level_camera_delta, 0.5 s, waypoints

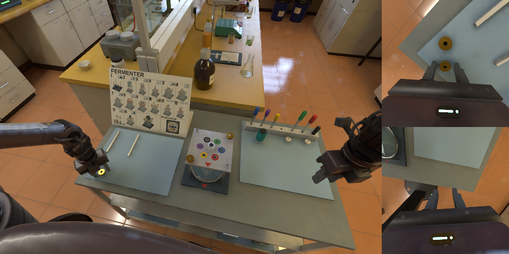R 378 479 201, 0 100 0, 100 0 7, 34. L -394 727 335, 1 100 0, 84 0 55, 44. Base. Camera 751, 0 78 63, 100 0 0

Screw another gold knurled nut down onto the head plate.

R500500500500500500500 L500500500500500500456 B500500500
